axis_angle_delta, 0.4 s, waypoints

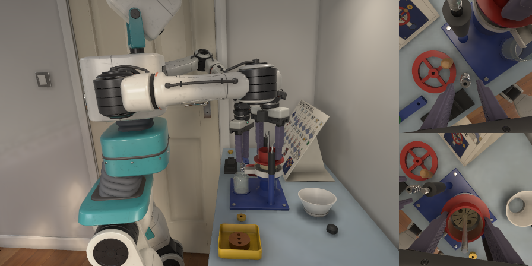R 486 18 160, 0 0 -100, 51 -86 0, 71. L 429 177 90, 0 0 -100, -65 -76 0, 46. Base. Camera 186 -839 495, 6 96 -27, 99 -8 -6

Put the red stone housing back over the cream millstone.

right position: -0.1 0.0 -1.7; gripper: 6.1
left position: 0.0 0.0 0.0; rotation: -0.31 0.11 0.94 0.5
base: -0.1 0.0 0.0
